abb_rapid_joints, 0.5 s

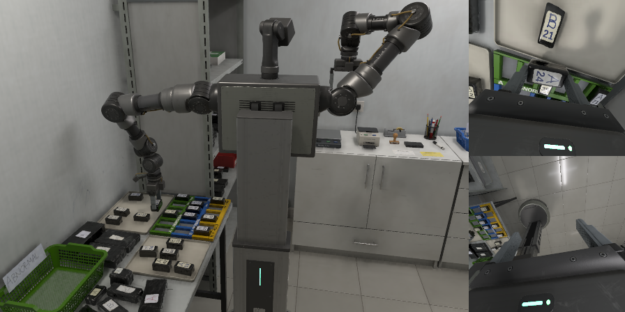R joints -17 137 55 132 -73 50 170, 339 -306 1389, 0 0 -100, 0 -100 0, 110. L joints 30 85 -98 110 -25 -23 14, 179 533 847, 0 0 -100, 100 6 0, 71. Torso joints 906. Base. Camera -1336 -99 1729, 91 15 -37, 16 -99 -1
T_ROB_R: MoveAbsJ [-16.6,136.5,55.0,132.0,-73.1,50.3,169.9], vmax, fine, tool0;
T_ROB_R: g_MoveTo 110.0;
T_ROB_L: MoveAbsJ [30.5,84.8,-97.8,110.3,-24.9,-23.2,14.4], vmax, fine, tool0;
T_ROB_L: g_MoveTo 71.3;
Set_torso [905.7];
Set_base [0.0,0.0,0.0];

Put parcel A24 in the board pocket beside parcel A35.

T_ROB_L: MoveAbsJ [24.8,83.7,-96.6,115.6,-21.3,-30.1,70.5], vmax, fine, tool0;
T_ROB_L: g_MoveTo 68.3;
